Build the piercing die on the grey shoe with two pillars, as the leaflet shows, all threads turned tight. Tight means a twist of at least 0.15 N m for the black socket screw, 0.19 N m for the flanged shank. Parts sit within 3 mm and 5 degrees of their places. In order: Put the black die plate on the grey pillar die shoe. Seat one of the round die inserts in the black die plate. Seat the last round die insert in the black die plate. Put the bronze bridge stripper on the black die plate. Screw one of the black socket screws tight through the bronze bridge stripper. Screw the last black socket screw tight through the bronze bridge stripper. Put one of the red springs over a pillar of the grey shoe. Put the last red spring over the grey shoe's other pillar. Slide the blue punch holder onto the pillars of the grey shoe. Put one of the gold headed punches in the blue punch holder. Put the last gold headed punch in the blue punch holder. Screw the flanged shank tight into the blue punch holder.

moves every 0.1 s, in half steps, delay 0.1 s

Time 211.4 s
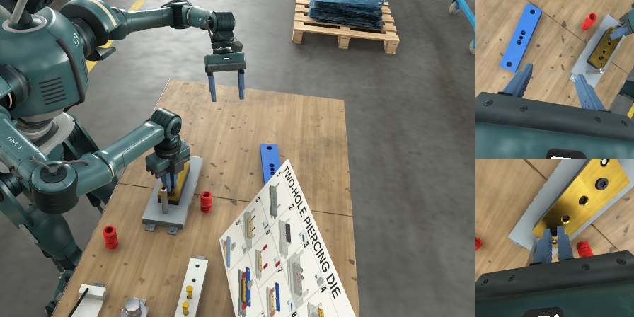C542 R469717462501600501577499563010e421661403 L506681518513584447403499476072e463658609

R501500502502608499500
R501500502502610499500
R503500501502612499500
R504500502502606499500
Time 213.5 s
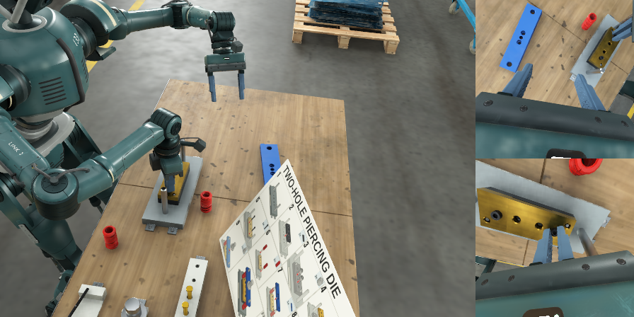C542 R468717462500600500535500406010e420667404 L506681518513584447403499476072e463658609

R500500500500544500500
R502500499500544500500
R502500499500540500500
R502500499500524500500
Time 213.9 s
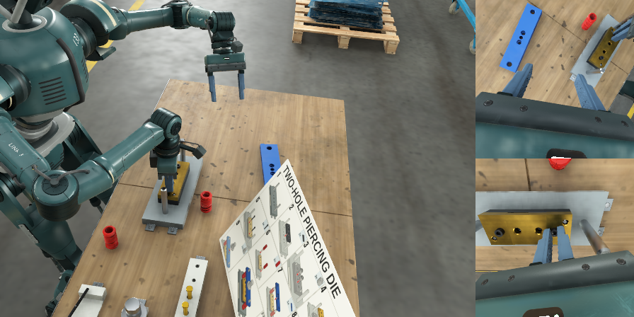C542 R468717462500600500503500400010e420669405 L506681518513584447403499476072e463658609

hold
hold
R502500499500518500500
R502500499500536500500
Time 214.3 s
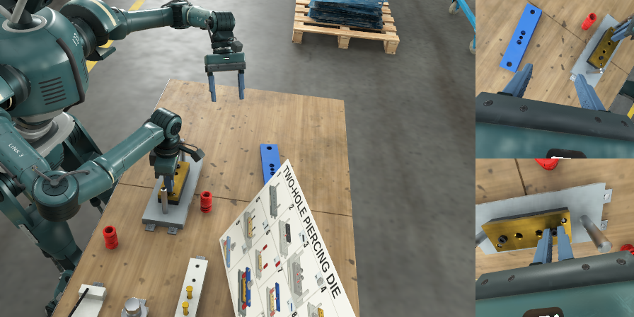C542 R468717462500600500492500400010e420669405 L506681518513584447403500476072e463658609

R502500499500544500500
R502500499500544500500
R502500499500542500500
R502500499500540500500
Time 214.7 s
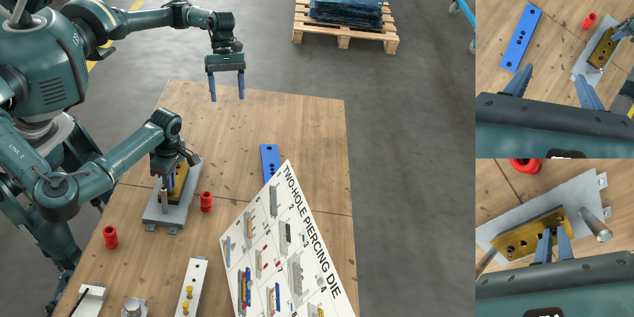C542 R468717462500600500462500408010e420670405 L506681518513584447403499476072e463658609

R501500497500524500500
R501500497500508500500
hold
hold
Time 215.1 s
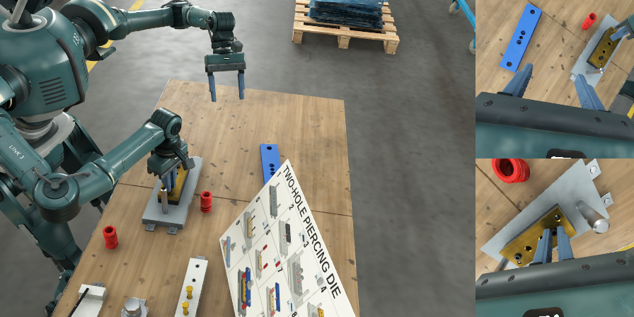C542 R468717462500600500445501416010e419671405 L506681518513584447403499476072e463658609

R501500497500516500500
R501500497500534500500
R501500497500542500500
R501500497500542500500
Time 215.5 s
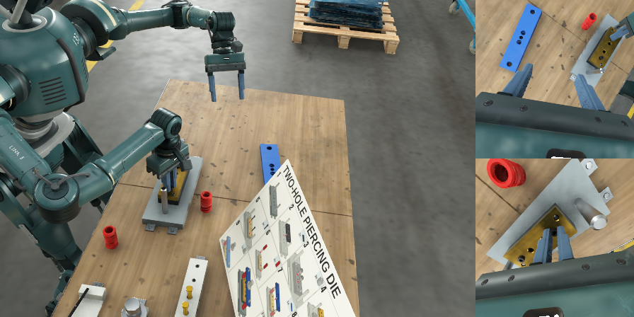C542 R468717462500600501435501424010e419672406 L506681518513584447403499476072e463658609

R501500497498540501500
R501500497498542501500
R501500497500542500500
R501500497499542498500
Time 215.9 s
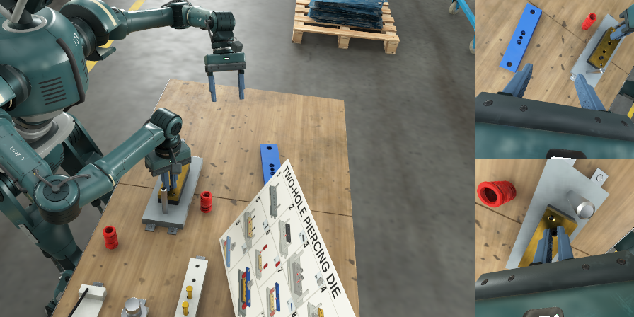C542 R468717462500600501414500449010e419673406 L506681518513584447403499476072e463658609

R501500497497542499500
R501500497498540501500
R499500498500526500500
hold
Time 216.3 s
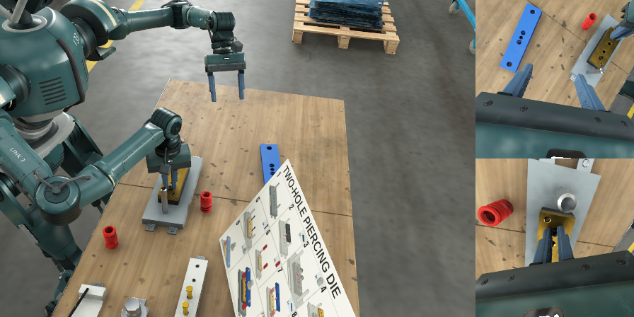C542 R468717462500600500403500477010e419674407 L506681518513584447403499476072e463658609

R499500498
hold
R499500498498500501510
hold
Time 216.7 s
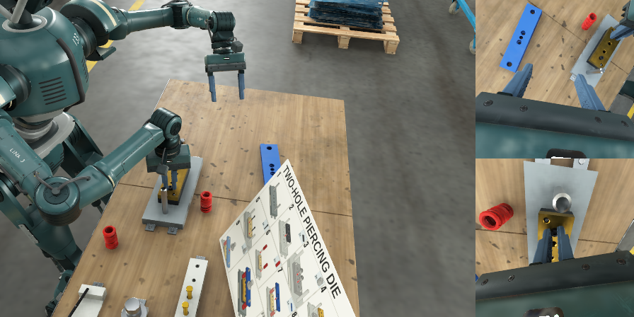C542 R468717462501600500402501481010e419675407 L506681518513584447403499476072e463658609

hold
hold
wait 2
R500500500500496500500
R500500500500476500500
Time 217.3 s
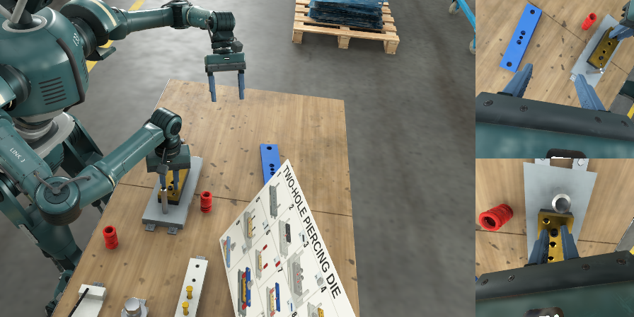C542 R468717462500600500402500481020e419675407 L506681518513584447403499476072e463658609

R500500500500452500500
R500500500500442500500
R500500500501444502500
R500500500501466502500
